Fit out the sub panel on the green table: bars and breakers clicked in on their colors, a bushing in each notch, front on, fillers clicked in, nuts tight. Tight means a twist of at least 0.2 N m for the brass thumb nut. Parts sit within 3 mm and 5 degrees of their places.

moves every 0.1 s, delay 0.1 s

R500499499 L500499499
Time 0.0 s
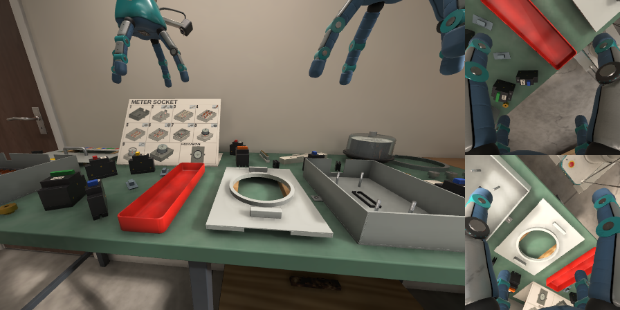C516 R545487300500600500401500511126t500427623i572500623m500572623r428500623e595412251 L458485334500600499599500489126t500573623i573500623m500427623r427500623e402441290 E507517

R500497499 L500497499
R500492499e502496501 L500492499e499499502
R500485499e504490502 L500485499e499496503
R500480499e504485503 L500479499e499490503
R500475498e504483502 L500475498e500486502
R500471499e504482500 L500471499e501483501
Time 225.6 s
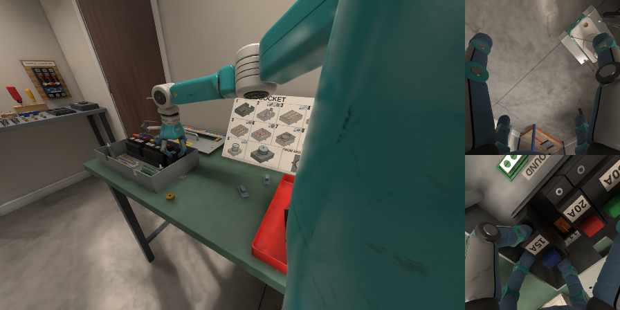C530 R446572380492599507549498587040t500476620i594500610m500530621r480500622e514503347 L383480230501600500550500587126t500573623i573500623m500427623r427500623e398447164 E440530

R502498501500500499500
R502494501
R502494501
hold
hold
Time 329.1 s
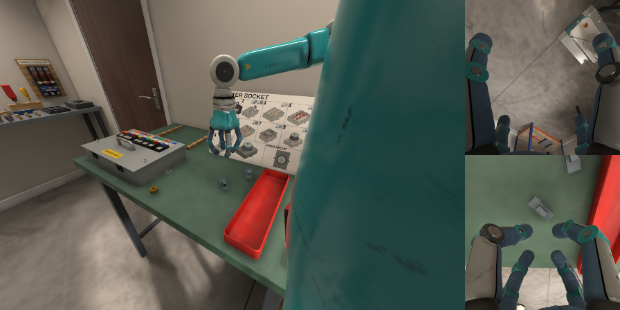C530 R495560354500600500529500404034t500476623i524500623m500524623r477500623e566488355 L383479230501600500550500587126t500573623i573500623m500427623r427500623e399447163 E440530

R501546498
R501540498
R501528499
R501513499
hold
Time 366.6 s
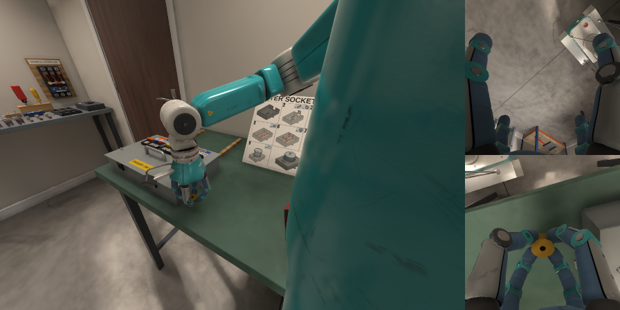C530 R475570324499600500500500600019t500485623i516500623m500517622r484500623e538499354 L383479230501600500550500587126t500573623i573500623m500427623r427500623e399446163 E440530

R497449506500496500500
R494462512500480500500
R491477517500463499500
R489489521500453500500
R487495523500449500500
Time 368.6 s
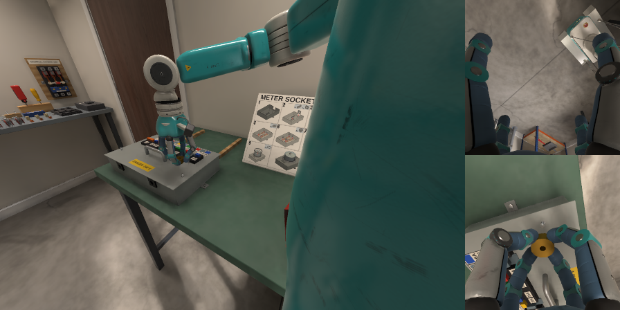C530 R464558343502600498400502499019t500485623i516500623m500517622r484500623e531487357 L383479230501600500550500587126t500573623i573500623m500427623r427500623e399446163 E440530

hold
R501499500
hold
R501500500
R501506499501500500500
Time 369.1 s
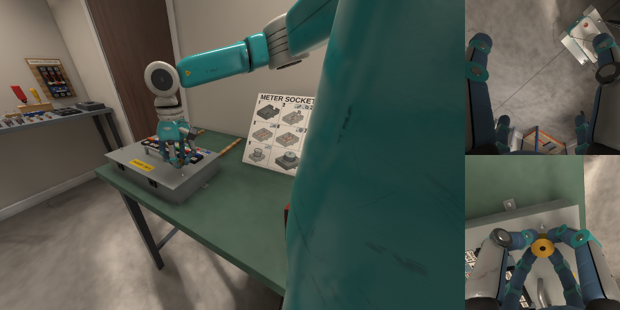C530 R464559343502600498400502497019t500485623i516500623m500517622r484500623e531487357 L383479230501600500550500587126t500573623i573500623m500427623r427500623e399446163 E440530

R501514499
R501515500
R501512500
R501509500
R501507499
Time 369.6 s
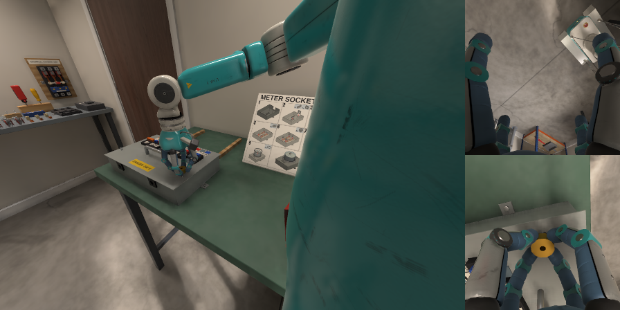C530 R464566343502600499400502497019t500485623i516500623m500517622r484500623e531491356 L383479230501600500550500587126t500573623i573500623m500427623r427500623e399446163 E440530

R501504499
hold
hold
R501499499500511500500
R501499499500525500500
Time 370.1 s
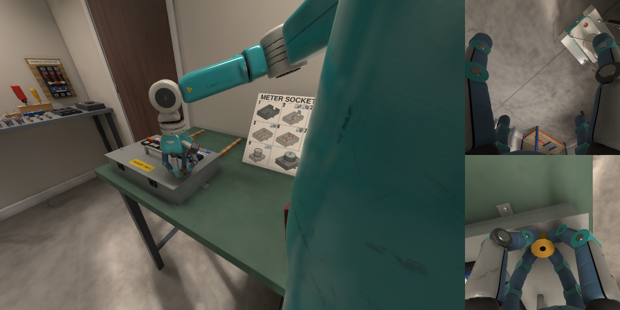C530 R464568343502600499400502503019t500485622i516500623m500517622r484500623e531492355 L383479230501600500550500587126t500573623i573500623m500427623r427500623e399446163 E440530

R501499499500540500500
R501499499500552500500
R501499499500557500500
R502498499500558501500
R502498499500558501500
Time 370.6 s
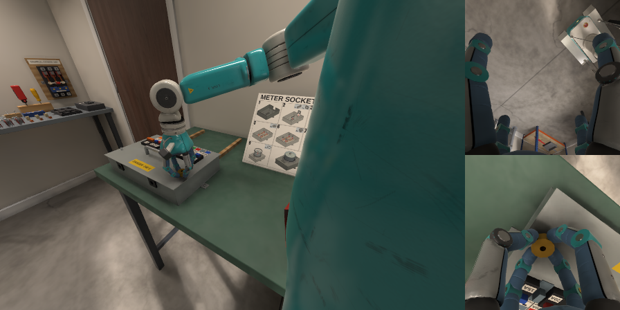C530 R464568343500600499441501581019t500485622i516500623m500517622r484500623e533495355 L383479230501600500550500587126t500573623i573500623m500427623r427500623e399446163 E440530

R502499499500558500500
R502498499500559500500
R502498499500559501500
R502499499500559501500
R502498499499558500500e503512496
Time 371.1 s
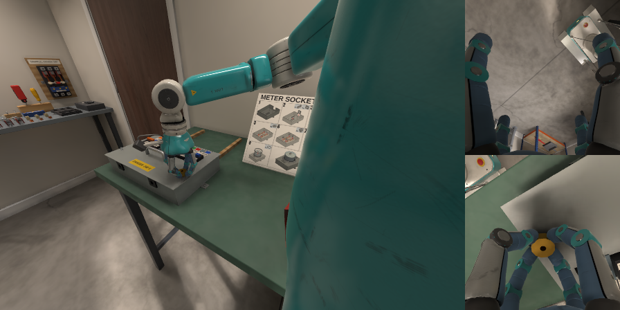C530 R464568343498600501544500590019t500485622i516500623m500517622r484500623e535498354 L383479230501600500550500587126t500573623i573500623m500427623r427500623e399446163 E440530

R502498499499558500500
R501498499500558500500
R502498499500559500500
R502498499500559501500
R501498499500558500500
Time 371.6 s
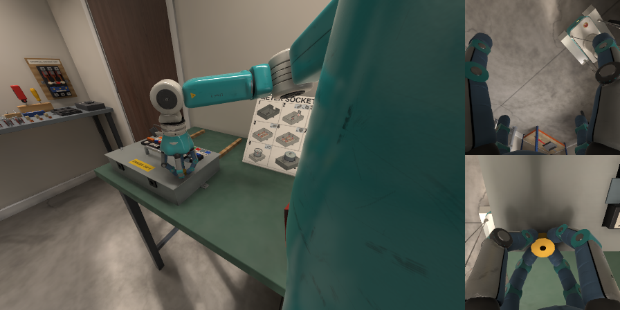C530 R464568343499600503600501504019t500484623i516500623m500516622r484500623e535505351 L383479230501600500550500587126t500573623i573500623m500427623r427500623e399446163 E440530

R501498499500558500500
R501498499500559500500
R501498500500559500500e500516491
R501498500500558500500
R501498500500558500500
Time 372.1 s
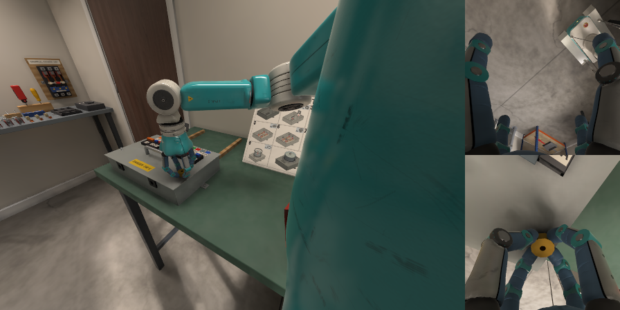C530 R464568343502600503551502414019t500484623i516500623m500517622r484500623e535512347 L383479230501600500550500587126t500573623i573500623m500427623r427500623e399447163 E440530

R501498500500558501500
R502498500500559501500
R502498500500559500500
R501498500500558500500
R501498500500558500500e498518486
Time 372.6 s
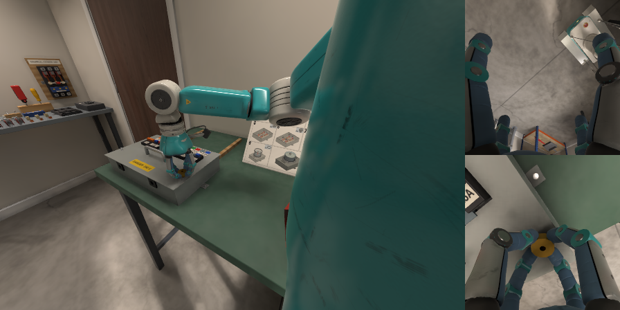C530 R464568343503600501448502414019t500485623i516500623m500517622r484500623e534520342 L383479230501600500550500587126t500573623i573500623m500427623r427500623e399447163 E440530

R502498500500555500500
R502498500500535500500
hold
hold
R501498500500500500500
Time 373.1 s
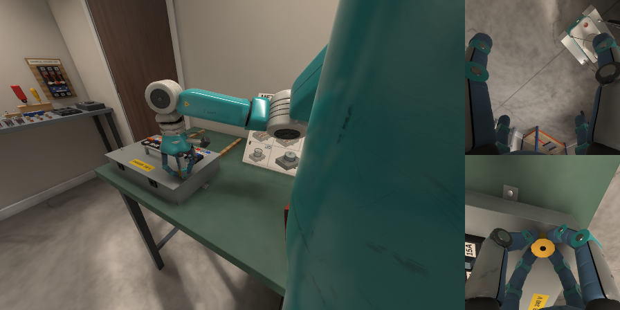C530 R464568343503600500412503452019t500485622i516500623m500517622r484500623e534524338 L383479230501600500550500587126t500573623i573500623m500427623r427500623e399446163 E440530

hold
Rt500509495i485500492m500486493r514500493
R502498500501498500500t500503499i495500498m500495498r505500498
R502498500501497500500t500499500i501500500m500501500r499500500
R501498500500493500500t500498500i502500500m500502500r498500500
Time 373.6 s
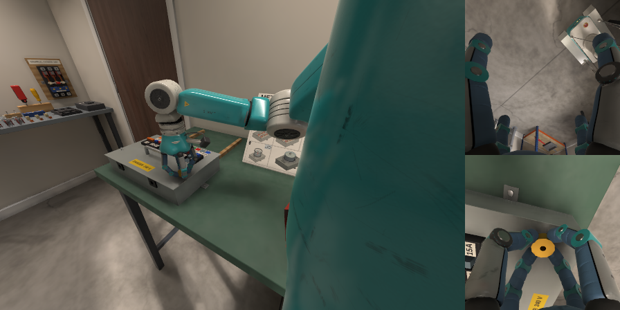C530 R464568343503600500413503451021t500484623i517500623m500518623r483500623e534524339 L383479230501600500550500587126t500573623i573500623m500427623r427500623e399446163 E440530

R501498500500485500500t500497500i503500500m500503500r497500500
R501499500500468500500t500496500i503500500m500503500r497500500
R500499499500452500500t500497500
R500498499500444500500
R501498499500442500500t500499500i502500500r498500500
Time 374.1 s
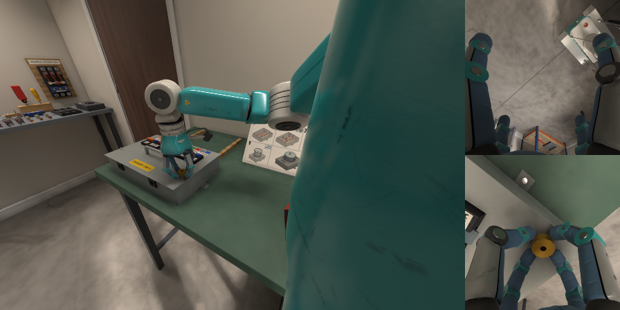C530 R464568343503600501452503413028t500480623i520500623m500522623r480500623e534520342 L383479230501600500550500587126t500573623i573500623m500427623r427500623e399446163 E440530

R501498499500442500500t500499500
R501498499500443500500
R500498499500443500500t500499500
R500499499500442500500e501490506
R501499499500442500500
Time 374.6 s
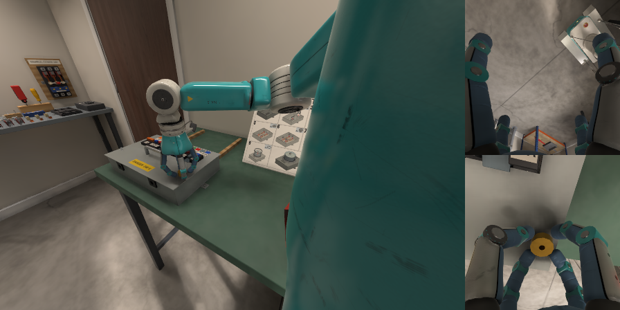C530 R464568343501600503562502422030t500478623i522500623m500522623r478500623e535511348 L383479230501600500550500587126t500573623i573500623m500427623r427500623e399446163 E440530

R501498499500443499500
R501498500500443499500
R501499500500442500500
R501498499500442500500
R501498499500443499500
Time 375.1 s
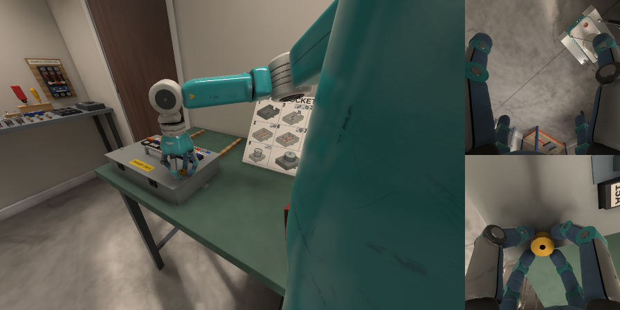C530 R464568343500600502599500516030t500478623i522500623m500522623r478500623e535504352 L383479230501600500550500587126t500573623i573500623m500427623r427500623e399446163 E440530

R501498499500443499500
R501499500500443500500
R501499500500442500500
R501498500500442499500
R500498500500443499500
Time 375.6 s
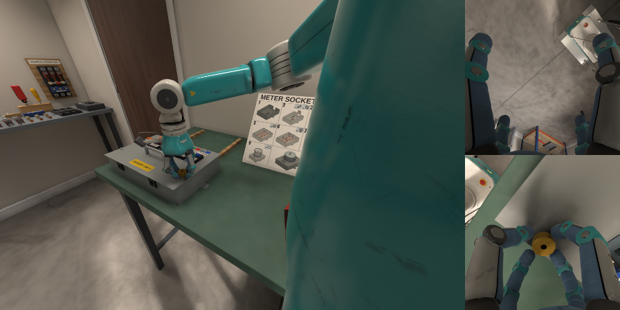C530 R464568343500600501534499594030t500478623i522500623m500522623r478500623e534498354 L383479230501600500550500587126t500573623i573500623m500427623r427500623e399446163 E440530

R500499500500443499500
R501499499500442500500
R501498499500442500500
R501498500501442500500
R500498500501443500500
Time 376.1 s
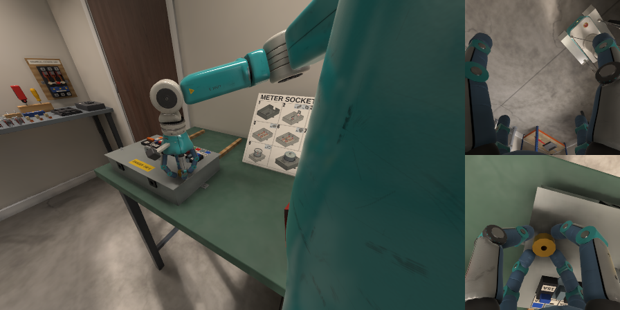C530 R464568343500600501434500575030t500478623i522500623m500522623r478500623e532494355 L383479230501600500550500587126t500573623i573500623m500427623r427500623e399446163 E440530

R501499499500443499500
R501499499500446499500
R501498500500466500500
R501498500500487500500
hold
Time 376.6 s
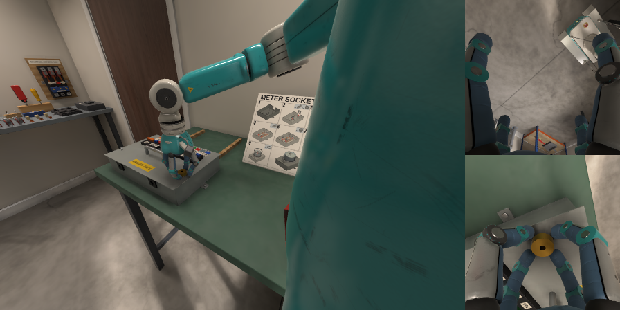C530 R464567343501600500401501513030t500478623i522500623m500522623r478500623e531491356 L383479230501600500550500587126t500573623i573500623m500427623r427500623e399446163 E440530

hold
R500499499500501500500t500503500i495500500m500496500r504500500
R500499499500503501500t500504500m500495500r505500500
R500499499500508501500t500504500i494500500r505500500
R501499500500515500500t500504500i494500500m500495500r506500500
R501499500500532500500t500504501i494500500m500499500r501500500
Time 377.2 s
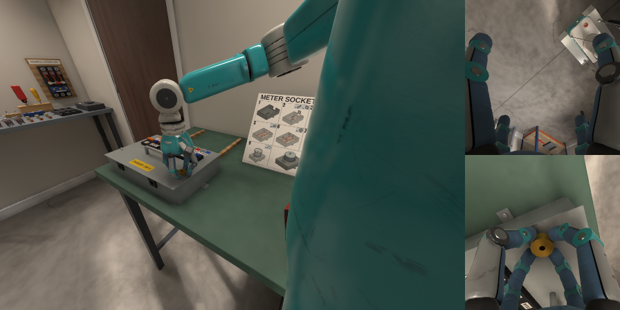C530 R464568343500600501402500520023t500482623i517500624m500519623r481500624e531492356 L383479230501600500550500587126t500573623i573500623m500427623r427500623e399446163 E440530

R501499499500548500500t500504500i499500499e503510498
R501499499500556500500t500508496i486500492m500486493r514500493
R501499500500558500500t500515490i475500484m500474485r527500484
R500499500500559501500t500519487i470500479m500468479r532500479
R501498500500558501500m500470480r530500480
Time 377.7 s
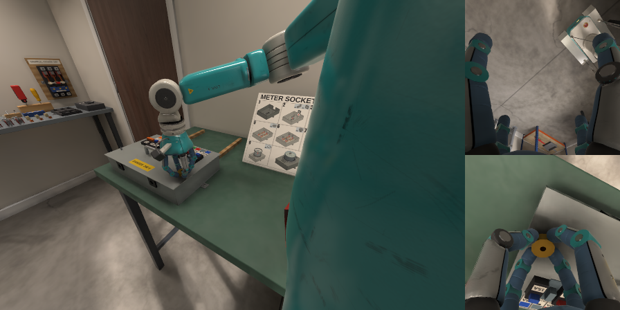C530 R464568343501600501457500590018t500485622i515500623m500517623r484500623e532496354 L383479230501600500550500587126t500573623i573500623m500427623r427500623e399446163 E440530

R501498500500558500500
R501498500500559500500t500519488i469500478m500469478r531500478
R501498500500559501500t500520486i467500476m500467476r533500476
R502498500500558501500
R502498500500558500500
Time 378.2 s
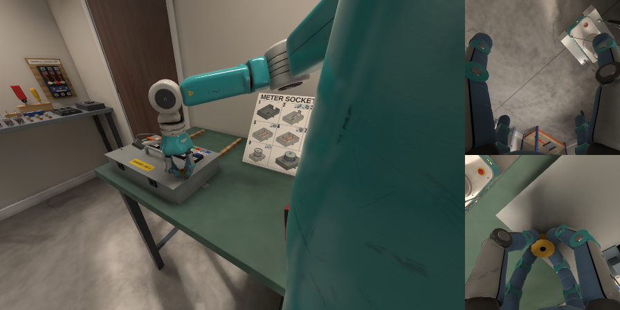C530 R463568343500600501559499581018t500485622i515500623m500516623r484500623e534500353 L383479230501600500550500587126t500573623i573500623m500427623r427500623e399446163 E440530

R502498500500558500500
R502497499500558501500
R502497499500559501500e503513494
R502498499500559500500
R502498499500558500500
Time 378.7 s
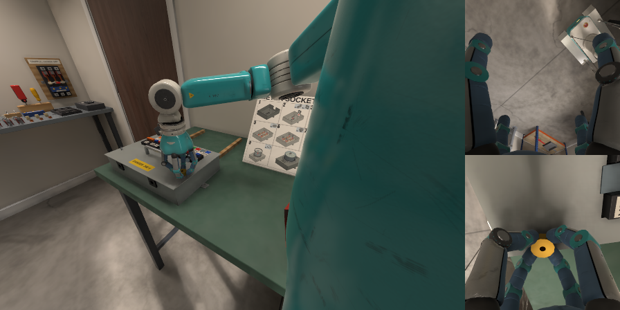C530 R464568343501600501599499486018t500485622i515500623m500516623r484500623e535507350 L383479230501600500550500587126t500573623i573500623m500427623r427500623e399446163 E440530

R501498499500558501500
R501497499500558501500
R501497499500558501500
R501498499500558500500
R501498499500559501500
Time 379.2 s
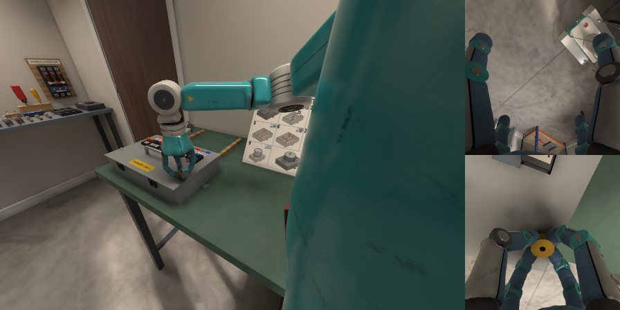C530 R464568343501600501535501406018t500485622i515500623m500516623r484500623e535513347 L383479230501600500550500587126t500573623i573500623m500427623r427500623e399447163 E440530

R501498499500559501500e501518489
R501497499500558500500
R501498500500558500500
R501498500500559500500
R501498500500555501500
